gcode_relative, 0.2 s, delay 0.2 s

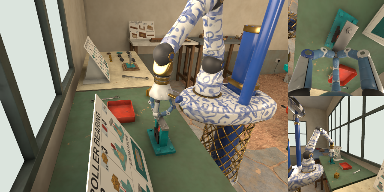R 419 233 107, 0 1 -100, 100 -9 0, 8, tips 0 -13 132, 10 6 133, -11 6 132. Base. Camera 624 802 508, -21 -86 -46, -97 22 2

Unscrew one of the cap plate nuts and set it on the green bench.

G91 G1 X-0.6 Y1.1 Z0.3 A0.1 B-0.1 C25.2 S0.0
